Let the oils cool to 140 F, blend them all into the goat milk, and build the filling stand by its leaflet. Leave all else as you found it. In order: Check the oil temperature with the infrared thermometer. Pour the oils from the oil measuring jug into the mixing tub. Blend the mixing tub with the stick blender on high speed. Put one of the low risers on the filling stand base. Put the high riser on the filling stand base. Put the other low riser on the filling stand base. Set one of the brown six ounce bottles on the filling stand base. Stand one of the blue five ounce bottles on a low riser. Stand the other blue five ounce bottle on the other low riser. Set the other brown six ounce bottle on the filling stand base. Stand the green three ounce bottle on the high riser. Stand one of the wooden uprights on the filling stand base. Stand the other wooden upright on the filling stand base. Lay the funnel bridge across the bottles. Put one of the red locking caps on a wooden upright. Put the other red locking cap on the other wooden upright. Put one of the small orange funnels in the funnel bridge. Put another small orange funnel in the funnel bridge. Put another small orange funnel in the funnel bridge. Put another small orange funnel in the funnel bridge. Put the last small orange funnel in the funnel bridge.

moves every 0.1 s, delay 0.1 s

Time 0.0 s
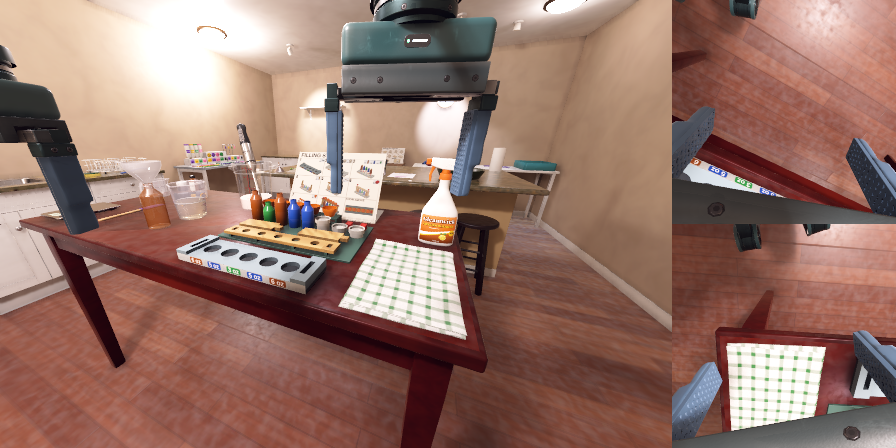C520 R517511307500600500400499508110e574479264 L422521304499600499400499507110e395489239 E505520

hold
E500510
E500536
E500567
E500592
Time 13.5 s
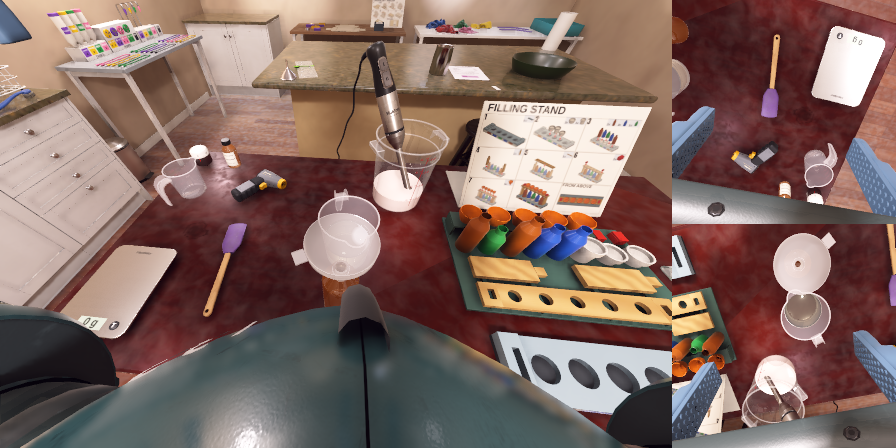C549 R517500312500600500400500508110e574469268 L422511308499600499400499507110e394478243 E505550

hold
hold
L498500500500499499500
L495500501501497498500
L491500502502493496500
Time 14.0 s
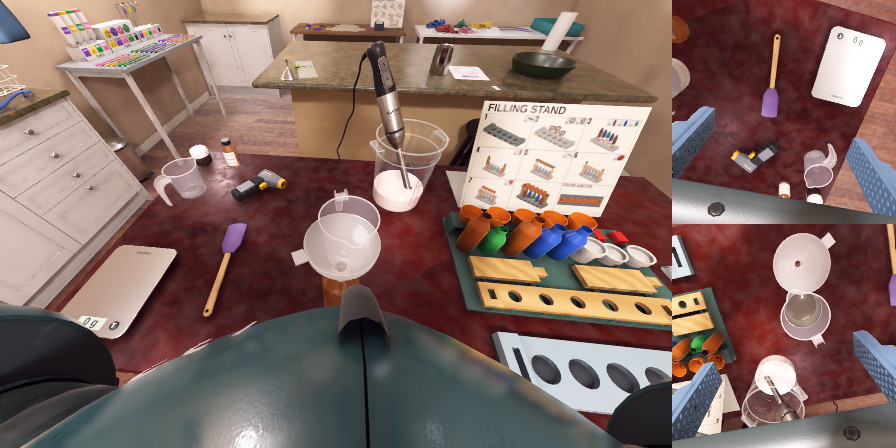C549 R517500312500600500400500508110e574469268 L422511308500600500400500506110e394479243 E505550

L487501503503490495500
L482501504503487493500
L478502505504484490500
L474505506504482488500e485516490
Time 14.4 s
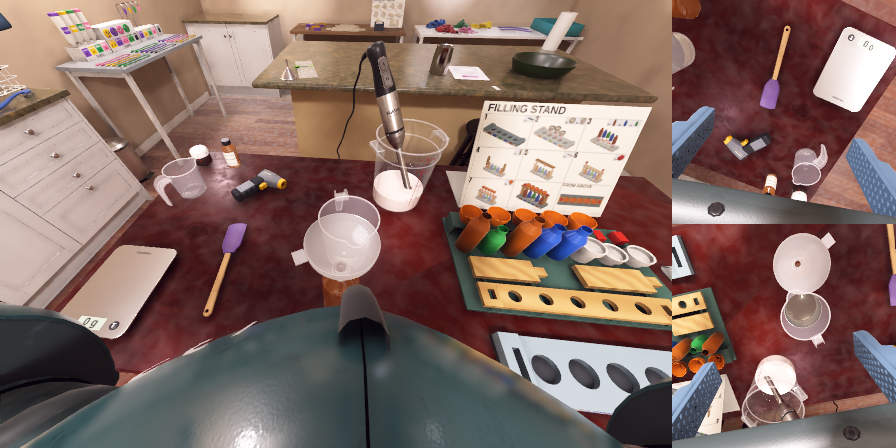C549 R517500312499600500400499508110e574469268 L415511310509599505401510489110e390482241 E505550

L471507508503479487500
L468510509502476485500
L467515510502475483500
L466519511501474481500
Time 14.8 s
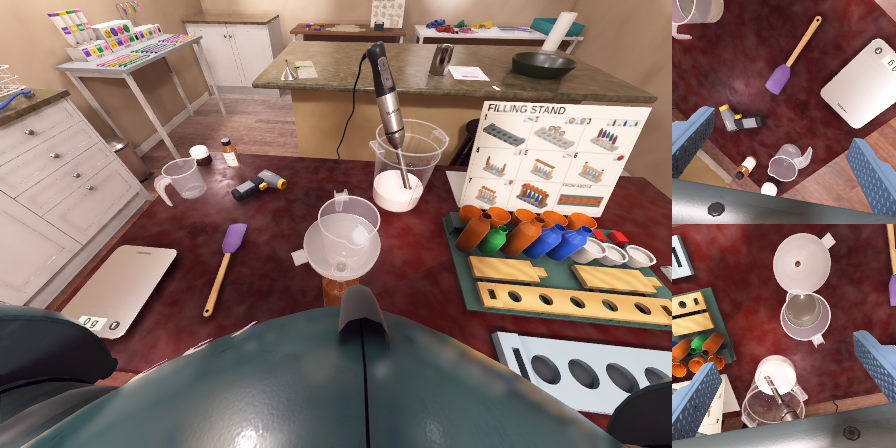C549 R517500312499600500400499508110e574469268 L403515313527595515414531459110e383491237 E505550

L467524514498474480500
L469530517496474479500e482538502
L474535520494474478500e483542506
L479540524492475477500e485543511
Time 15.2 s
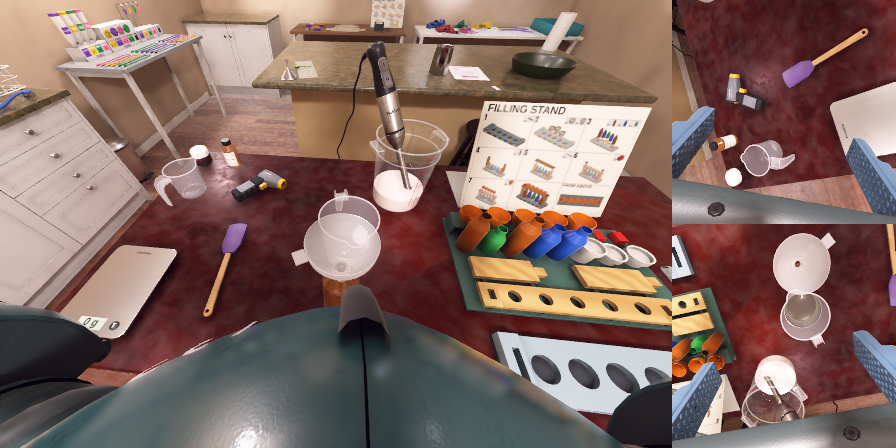C549 R517500312499600500400499508110e574469268 L389527320547584528450551430110e374507235 E505550

L485544528490476477500e488541515
L493546532487477478500e491540522
L502548536485479479500e494538528
L512547539484482480500e499533531
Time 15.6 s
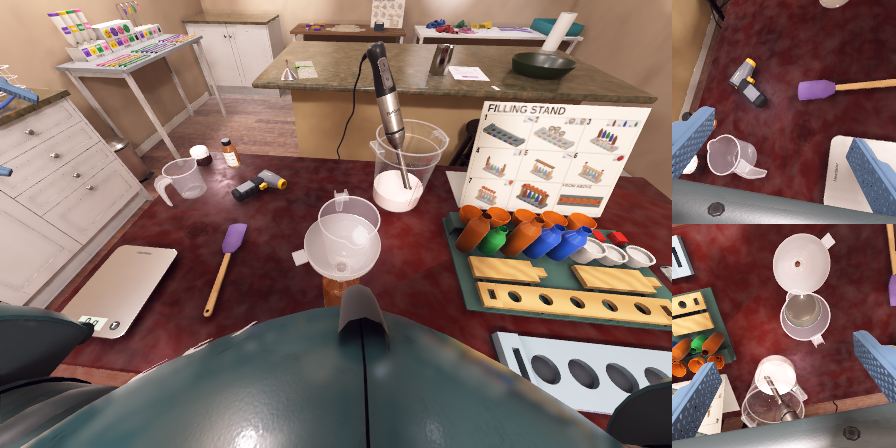C549 R517500312500600500400500508110e574469268 L385546333563570534496547412110e369525242 E505550

L520545541483484483500e503530535
Re500500500 L528543542481486485500e506527539
L535538543481487488500e509520542
L539532544482488491500e513514543
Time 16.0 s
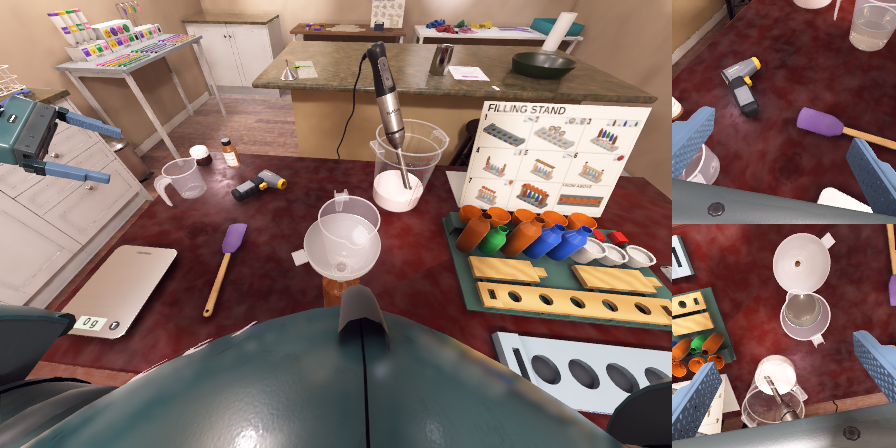C549 R517500312500600500400500508110e574469268 L395564351572562532526519405110e370539257 E505550

L542529541482489494500e515506543
L543524539483490498500e518499542
L542517536484491501500e521496539
L539512534486490503500e522491537
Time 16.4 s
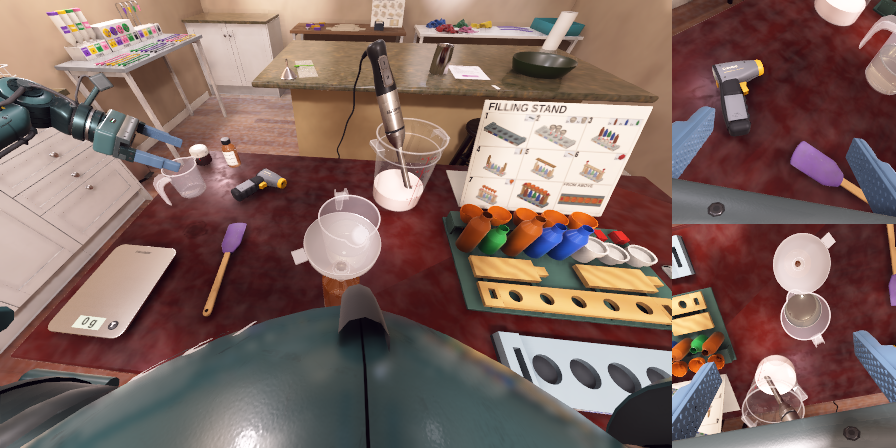C549 R517500312500600500400500508110e574469268 L413575369571565527541492409110e376542276 E505550

L534508532489490505500e522487532
L528503530491490507500e522485530
Re500500499 L522499528493490509500e523482526
L517495527496489510500e522478523
